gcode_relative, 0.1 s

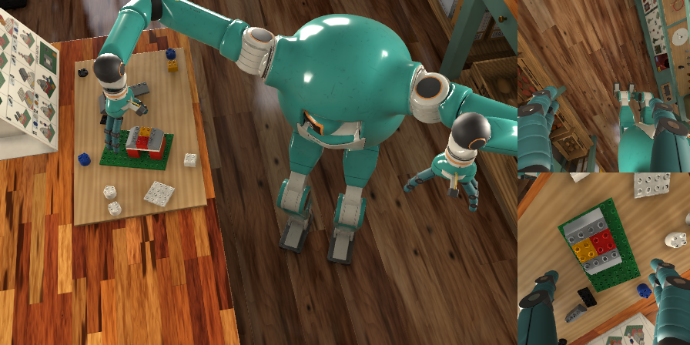R 307 -538 910, 0 0 -100, 98 -21 0, 126, tips 0 -75 146, 12 74 146, -12 74 147. L 371 296 1032, 1 0 -100, 0 -100 0, 126, tips 0 75 145, 12 -74 147, -12 -74 147. Base. Camera 1152 112 2158, -53 -17 -83, -29 96 -1

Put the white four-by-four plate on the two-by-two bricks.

T1 G91 G1 X3.3 Y3.3 Z1.1 A0.0 B0.0 C0.3 S114.2
T1 M100 (thumb) 0.0 6.0 0.0
T1 M100 (index) 0.0 -6.2 0.1
T1 M100 (middle) 0.0 -5.9 0.0
